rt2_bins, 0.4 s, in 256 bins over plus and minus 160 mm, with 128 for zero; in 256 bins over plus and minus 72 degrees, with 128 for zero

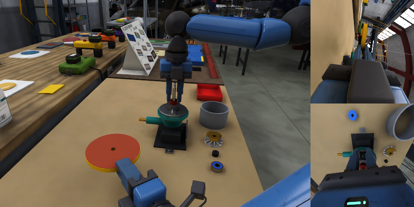R 523 -95 121, 0 0 -100, -92 -39 0, 24. L 523 230 95, 80 -59 0, 0 0 100, 10. Base. Camera 336 523 416, 34 -83 -44, -92 -39 1

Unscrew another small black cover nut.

0 123 127 128 128 128 53 221 128 128 128 128 128 128 255 128 128 128
